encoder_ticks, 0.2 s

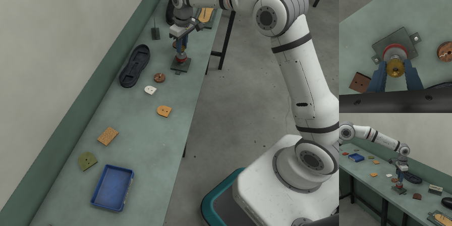R joints 0 40 73 0 67 168, 700 0 101, -1 0 -100, -21 98 0, 28. Torso joints 444. Camera 105 509 736, 46 -33 -82, -60 -80 -1
2048,2504,2880,2048,2813,3959,28,444

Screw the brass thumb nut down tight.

2048,2505,2880,2047,2813,3880,43,444
